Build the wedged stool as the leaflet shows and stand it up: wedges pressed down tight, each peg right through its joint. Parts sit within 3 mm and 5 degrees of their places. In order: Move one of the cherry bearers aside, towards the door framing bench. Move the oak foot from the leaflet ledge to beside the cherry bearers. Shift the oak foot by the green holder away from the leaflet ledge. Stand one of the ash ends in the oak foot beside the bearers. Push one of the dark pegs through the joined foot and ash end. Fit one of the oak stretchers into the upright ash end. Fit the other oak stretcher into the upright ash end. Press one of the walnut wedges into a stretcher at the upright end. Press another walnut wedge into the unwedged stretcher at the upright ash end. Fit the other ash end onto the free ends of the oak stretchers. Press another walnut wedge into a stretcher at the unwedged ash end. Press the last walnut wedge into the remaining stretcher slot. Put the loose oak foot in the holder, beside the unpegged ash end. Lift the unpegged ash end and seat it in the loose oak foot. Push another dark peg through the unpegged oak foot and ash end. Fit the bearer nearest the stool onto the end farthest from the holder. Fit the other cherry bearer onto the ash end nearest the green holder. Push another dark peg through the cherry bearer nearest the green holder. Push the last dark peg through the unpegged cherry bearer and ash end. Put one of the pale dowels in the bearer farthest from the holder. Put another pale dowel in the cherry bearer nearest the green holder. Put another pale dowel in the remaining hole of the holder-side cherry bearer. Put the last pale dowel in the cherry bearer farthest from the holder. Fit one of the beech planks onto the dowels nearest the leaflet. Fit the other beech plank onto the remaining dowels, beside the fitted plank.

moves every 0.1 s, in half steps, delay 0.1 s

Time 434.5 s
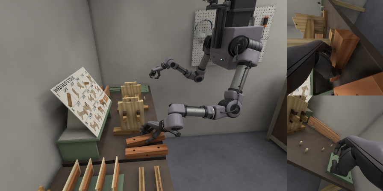C524 R522602602470595500405470497008t515530608i522563610m505543574r489540566l473538559e626608606 L501640426432571481526499403038t515480624i523427625m505427625r487430621l468433609e618601431

R531444510521502500500 L528454516502500501500
R522464505514502499500 L509432511
R513480503 L497412500504500501500
R503492503503500500500 L492402494
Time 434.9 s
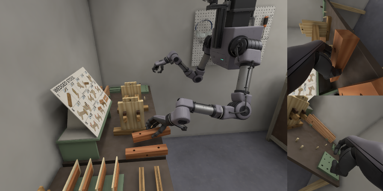C524 R528591604470594513405471494008t515530608i522563610m505543574r489540566l473538559e624608604 L506628429431570482526501403038t515480624i523427625m505427625r487430621l468433609e622600426

L496398492504502501500
L502394491504502501500
L507396495503502500500
R500500500 L510400501501502498500
